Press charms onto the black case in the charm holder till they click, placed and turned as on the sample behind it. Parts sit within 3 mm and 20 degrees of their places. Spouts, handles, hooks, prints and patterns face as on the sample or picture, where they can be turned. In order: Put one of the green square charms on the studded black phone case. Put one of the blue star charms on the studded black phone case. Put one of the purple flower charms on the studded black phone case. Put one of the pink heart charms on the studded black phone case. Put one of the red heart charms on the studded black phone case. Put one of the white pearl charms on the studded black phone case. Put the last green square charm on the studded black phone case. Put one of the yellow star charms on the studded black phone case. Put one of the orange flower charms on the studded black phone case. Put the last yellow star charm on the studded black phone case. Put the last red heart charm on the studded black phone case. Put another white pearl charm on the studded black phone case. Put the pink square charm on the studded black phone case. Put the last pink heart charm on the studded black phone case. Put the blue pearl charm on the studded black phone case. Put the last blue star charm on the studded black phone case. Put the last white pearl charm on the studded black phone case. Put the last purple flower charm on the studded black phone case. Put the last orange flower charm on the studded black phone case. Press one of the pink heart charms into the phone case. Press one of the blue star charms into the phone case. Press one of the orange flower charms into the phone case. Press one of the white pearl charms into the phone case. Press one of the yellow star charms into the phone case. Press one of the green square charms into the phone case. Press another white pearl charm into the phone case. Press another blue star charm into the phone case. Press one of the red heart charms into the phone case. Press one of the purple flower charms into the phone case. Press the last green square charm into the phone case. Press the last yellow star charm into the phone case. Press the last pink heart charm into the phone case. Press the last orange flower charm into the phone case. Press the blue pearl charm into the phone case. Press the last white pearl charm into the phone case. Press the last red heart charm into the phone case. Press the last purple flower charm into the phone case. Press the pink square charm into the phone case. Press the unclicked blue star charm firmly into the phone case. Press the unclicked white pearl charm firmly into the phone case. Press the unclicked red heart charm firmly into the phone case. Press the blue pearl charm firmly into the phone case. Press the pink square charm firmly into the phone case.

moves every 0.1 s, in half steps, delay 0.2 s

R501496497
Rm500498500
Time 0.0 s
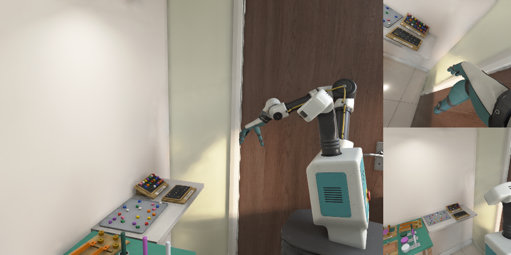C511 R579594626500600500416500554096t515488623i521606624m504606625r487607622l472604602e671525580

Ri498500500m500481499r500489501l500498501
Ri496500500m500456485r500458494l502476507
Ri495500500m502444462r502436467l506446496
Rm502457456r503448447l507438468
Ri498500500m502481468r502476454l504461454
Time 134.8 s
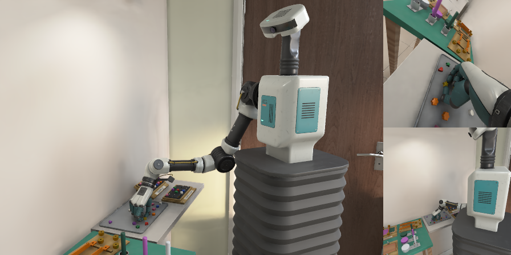C511 R449656537498600496456496410004t517533607i518561608m506543574r490540566l479539559e536600573

Rt500503500i501495500
Ri501495500
Rt500501499i500498499
R502494499i500499498m500500498r500500498l500500498
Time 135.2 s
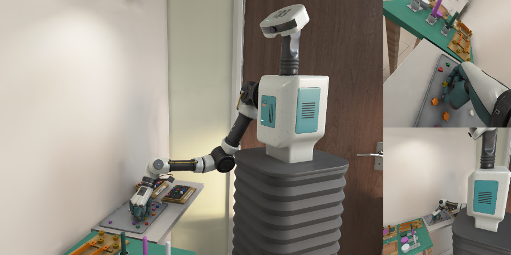C511 R449656537498600496456496410001t517534607i518556608m506543574r490540566l479539559e536600573

R502490499m500500497r500500497
R502482499t501503499i501497499l500500498
R502476499
R503470501500504500500m500500498r499501498l500501498
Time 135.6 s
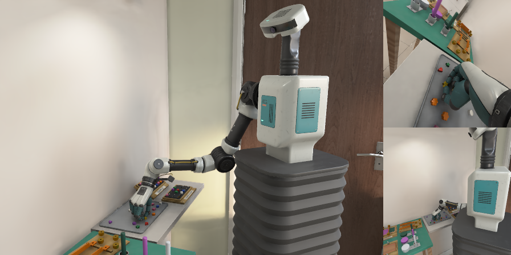C511 R449655537498600496456496410001t517534606i519556608m506543572r490540564l479539558e536600573

R505468506500510500500
R510470515500518500500
R516472526500528500500
R521476536500534500500
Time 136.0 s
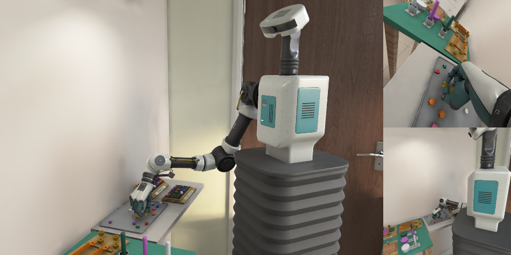C511 R450650538498600496453496412000t518534607i519555609m506543570r490541562l479540556e538600575

R526482545500536500500
R530488552500538500500
R532494556500538500500
R532496557500538500500
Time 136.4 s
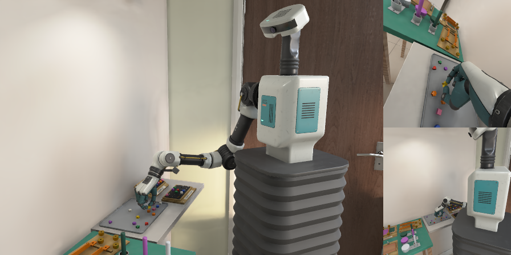C511 R453646545498600497435496424000t518534607i519555609m506543569r490541561l478540556e546600584

R531498558500538500500
R531498558500540500500
R532498556500538500500
R532498557500538500500
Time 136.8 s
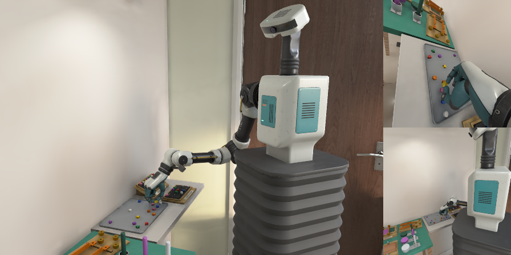C511 R460645557497600497417496445000t518534607i519555609m506543569r490541561l478540556e557597596

R532498557500538500500
R531498558502540499500
R530498557502540499500
R530500557500538500500
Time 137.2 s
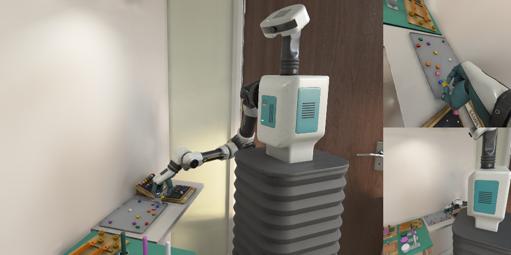C511 R466645570496600498405496470000t518534607i519555609m506543569r490541561l478540556e566590607

R532500557500538500500
R530498557500538500500
R530498557500540500500
R530498557500540500500
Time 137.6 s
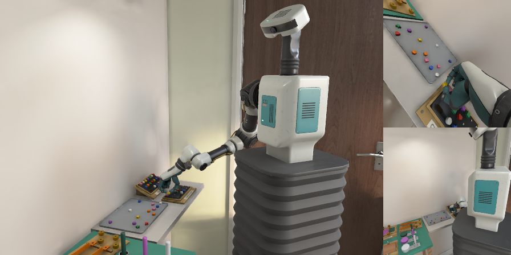C511 R473645582496600500400496497000t518534607i519555609m506543569r490541561l478540556e571582616

R530498557502540499500
R529498555502538499500
R527498551500538500500
R525500543500538500500
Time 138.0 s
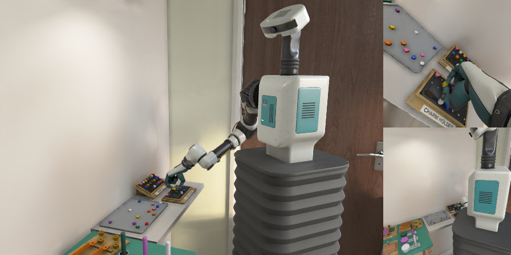C511 R479645595496600501403496525000t518534607i519555609m506543569r490541561l478540556e573572624

R521502536499540498500
R517504527501538497500
R510506519502532499500
R506506511502524499500
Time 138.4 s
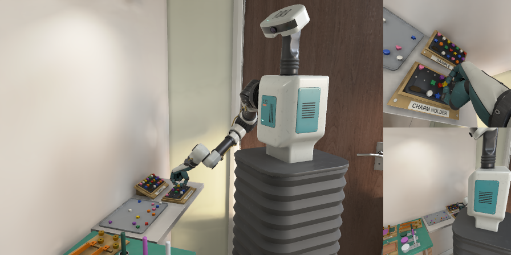C511 R485646604496600502413496550000t518534607i519555609m506543569r490541561l478540556e573566628

R503504505500516500500
R501502502
hold
hold
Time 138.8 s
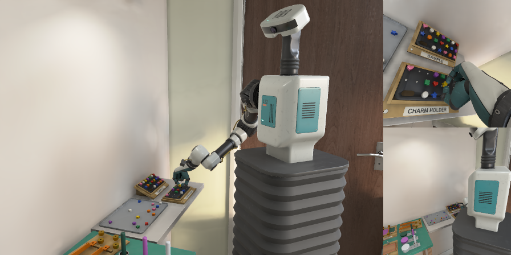C511 R486647608497600502424496565000t518534607i519555609m506543569r490541561l478540555e575571624

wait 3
R498498496
hold
R498498496
hold
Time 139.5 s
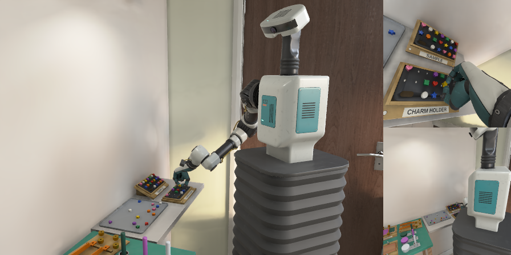C511 R486647608497600502424496565000t518534607i519555609m506543569r490541561l478540555e575571624

hold
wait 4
R499502498500504500500
R497506499502506499500
R497510499502506499500
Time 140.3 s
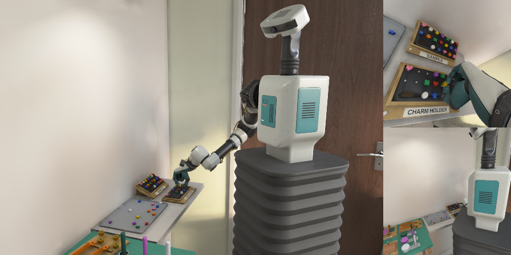C511 R486648608497600502425496566000t518534607i519555609m506543569r490541561l478540555e575572624

R499512498500504500500
R499512498
R499508498
hold
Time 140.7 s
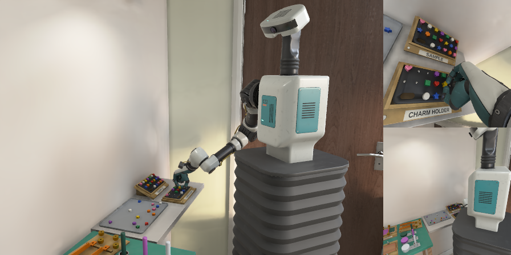C511 R486650608497600503427496568000t518534607i519555609m506543569r490541561l478540555e576576620

R499500498
hold
hold
R498498496
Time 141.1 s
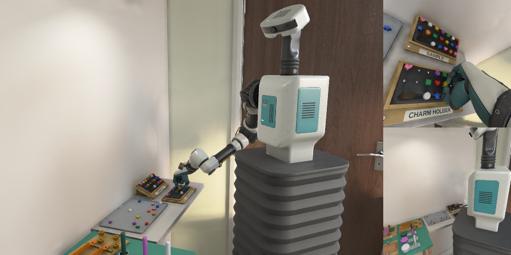C511 R486651608497600503427496568000t518534607i519555609m506543569r490541561l478540555e577577619

hold
hold
Rt501502499
Rt500501500i500499500
Rt500499500i500501500
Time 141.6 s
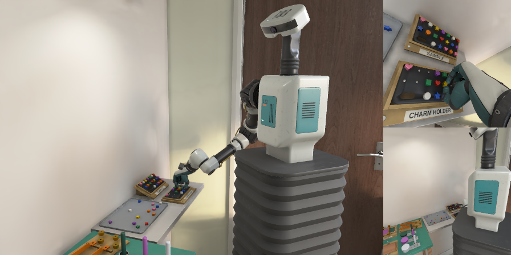C511 R486651608497600503427496568000t518534607i519555609m506543569r490541561l478540555e577578619

Rt500497500i500503500
Rt500495500i500505500
Rt500491501i499511499m500500502r500500502l500500501
Rt500496500i499508499m500500503l500500502
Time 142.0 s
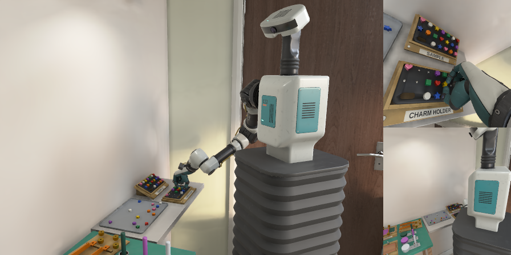C511 R486651608497600503427496568002t518533607i519557609m506543569r490541561l478540555e577578619

Rt500499499i499505499m500500504
R499496498i499501500r500500502l500500502
Rr500500502
Rm500500501r500500502
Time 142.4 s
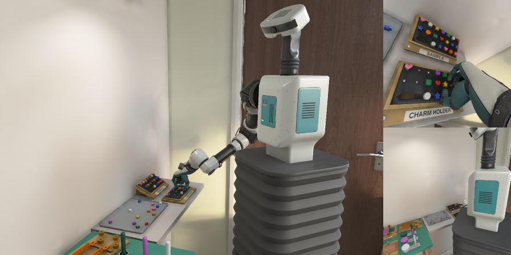C511 R486651608497600503427496568013t518527607i518566608m506543572r490541563l478540557e577578619

R498494496l501499501
R498490496
R499484498r500500501
R499480498
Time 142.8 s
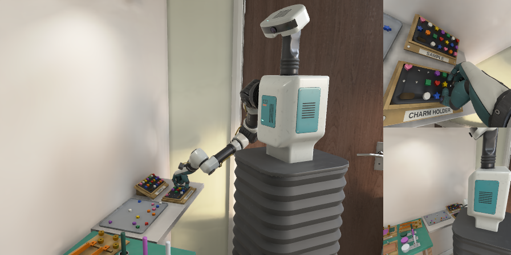C511 R486651608497600503427496568012t518528606i518566608m506543574r490541565l478540559e577577619

R497480490500506500500
R493480483500512500500
R487482466500520500500
R479486452502526499500
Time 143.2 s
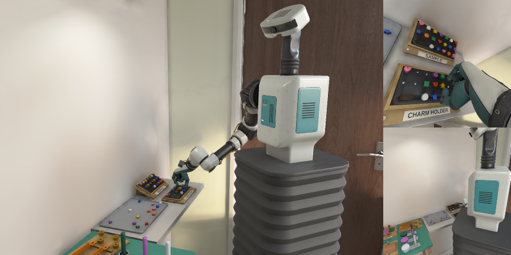C511 R486648608497600503428496569012t518528606i518566608m506543574r490541566l479539559e575575621

R472492433502532499500
R465496421502534499500
R461498410500534500500
R460498406500534500500
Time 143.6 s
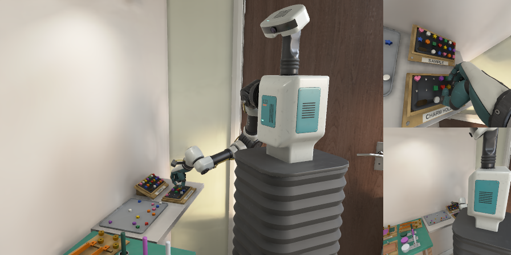C511 R482645600497600503441496581012t518528606i518566608m506543574r490541566l479539559e574591605

R460498406500534500500
R459498404500536500500
R460502406500534500500
R460506406500534500500
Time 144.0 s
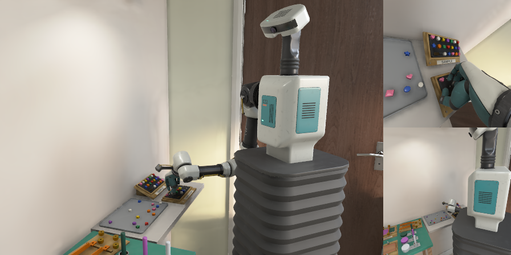C511 R473645578499600504466496594012t518528606i518566608m506543574r490541566l479539559e559607566

R461510410500534500500
R464514415500534500500
R472518429500534500500
R476518442500534500500
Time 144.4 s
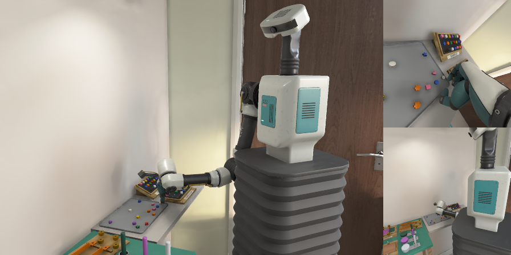C511 R466647561500600504487496599012t518528606i518566608m506543574r490541566l479539559e548605549

R484516456500532500500
R489512470500528500500
R494508480498520501500
R498502488498512501500
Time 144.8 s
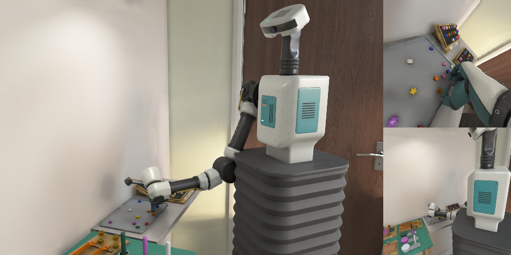C511 R460651549501600505511495599012t518528606i518566608m506543574r490541566l479539559e536600538

R502500495
hold
hold
hold
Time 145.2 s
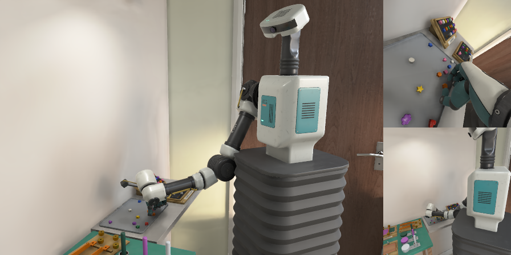C511 R459653546501600504521496598012t518528606i518566608m506543574r490541566l479539559e532597536

hold
hold
hold
R504496500
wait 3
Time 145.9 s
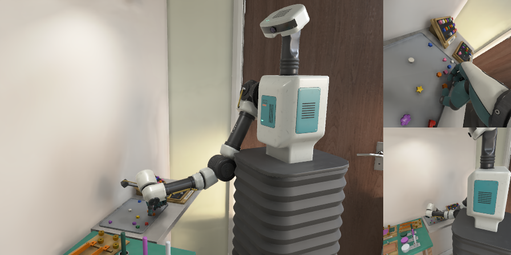C511 R460653546501600504521496598012t518528606i518566608m506543574r490541566l479539559e532598536

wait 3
R502502499
R504508498500502500500
R504510498
R504508498
R504504498
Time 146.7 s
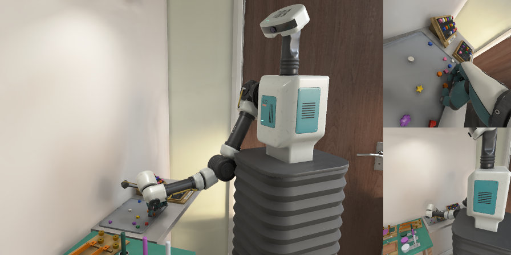C511 R460654546501600504522496598012t518528606i518566608m506543574r490541566l479539559e532598536

R504502498
hold
R502498499
hold
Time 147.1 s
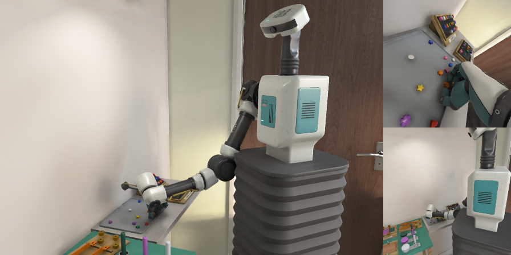C511 R460656546501600504522496598012t518528606i518566608m506543574r490541566l479539559e532597536

hold
R502498499t499505500i500495500
R502500499
Rt500504500i501495500
Rt500502500i501495500
Ri500495500
Rt500498500i500495500
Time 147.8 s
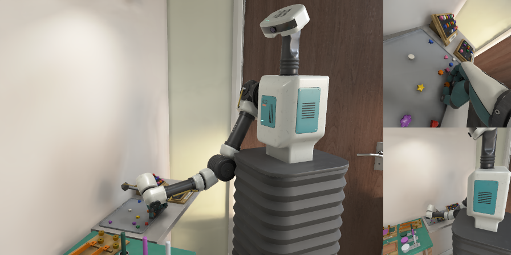C511 R460656546501600504522496598005t517532606i518562608m506543574r490541566l479539559e532597536

Rt500499499i500499498
Rt500501499i500499498m500500498r500500498l500500499
Rt500504499i500498499m500500497r500500497l500500498
R502494499l500500497
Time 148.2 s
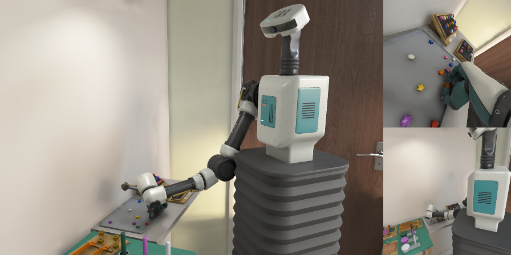C511 R460656546501600504522496598004t517531606i518558608m506543574r490541566l479539559e532597536

R502490499m500500497r500500497
R502482499t500501499
R504476498
R506470503500496500500
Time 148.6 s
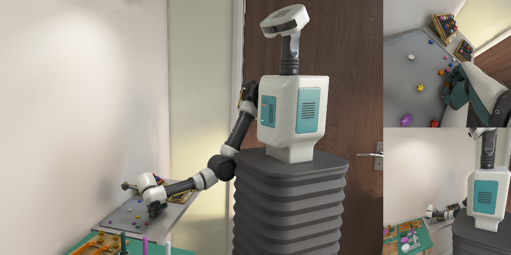C511 R460655546501600504522496598003t517533606i518558608m507543571r490540563l478539557e532597536

R508468511500490500500
R513468525500482500500
R521472543500472500500
R530476561501464502500
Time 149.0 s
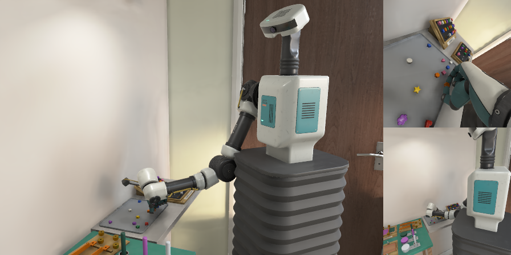C511 R460650547501600504519496598003t517533606i518558608m507543570r490540562l478539556e534599537

R537482575503462501500
R542488584502462499500
R544494592500460500500
R543496590500460500500
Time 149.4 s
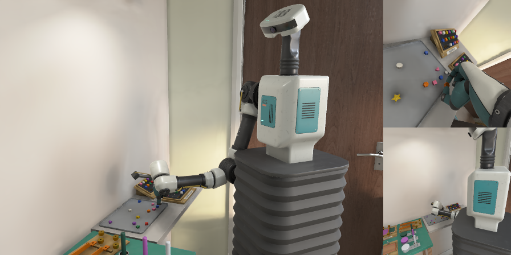C511 R466646559500600504496496600003t517533606i518558608m507543570r490540562l478539556e546605547

R541496587501460502500
R536498576501460502500
R531502563500462500500
R522504547502464499500
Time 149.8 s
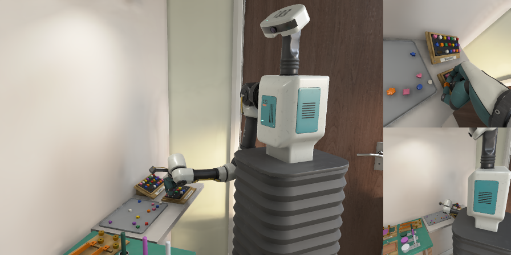C511 R474645578499600504468496595003t517533606i518558608m507543570r490540562l478539556e562607569

R515504533500468500500
R509506518500476500500
R506504511500484500500
R502502504500492500500
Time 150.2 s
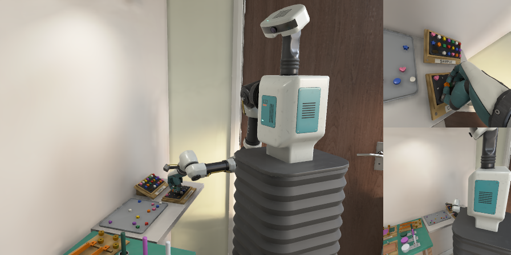C511 R479647589498600503444496583003t517533606i518558608m507543570r490540562l478539556e572601589

R500498500
hold
hold
hold
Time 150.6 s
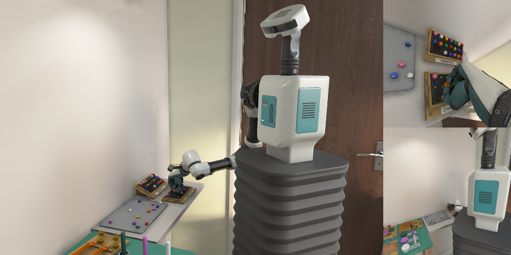C511 R480647590498600503438496578003t517533606i518558608m507543570r490540562l478539556e574598593

hold
R496498497
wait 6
R500502496
R500508496
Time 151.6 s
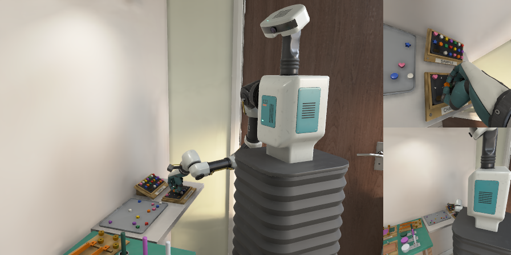C511 R480647590498600503438496579003t517533606i518558608m507543570r490540562l478539556e574598593

R500512496
R499512498
R499510498
R499508498
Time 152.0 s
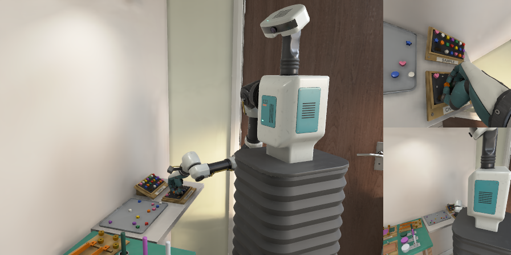C511 R480650590498600503438496579003t517533606i518558608m507543570r490540562l478539556e574599592

R499504498
R499502498
hold
hold
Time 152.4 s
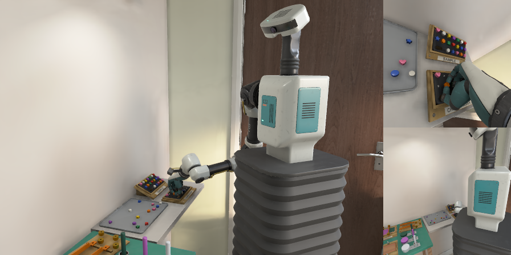C511 R480652590498600503438496579003t517533606i518558608m507543570r490540562l478539556e574599591

hold
R501496497t501500500i500498499
Rt499500500i500499500
R499492498t500498500i500502500
R499490498t499495501i499505500
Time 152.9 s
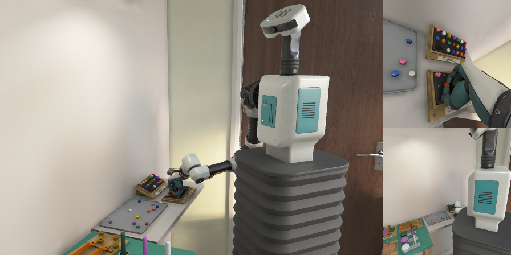C511 R480652590498600503438496579003t517533606i518558608m507543570r490540562l478539556e574599591

R499484498t500494500i499508499m500500501r500500501l500500501
R501480497t500496500m500500502r500500502l500500502
R501476497t501500500i500503500m500500504
R498478496t500501500r500500502
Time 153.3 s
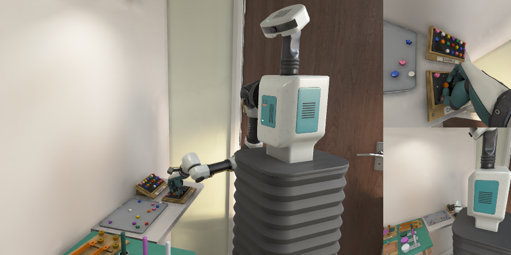C511 R480650590498600503438496579009t517528607i518563608m507543570r490540562l478539556e574599592

R495484494502492499500r500500502l501500502
R491488487502484499500r500500502
R484492479500476500500m500500501
R476496467500470500500i500500499
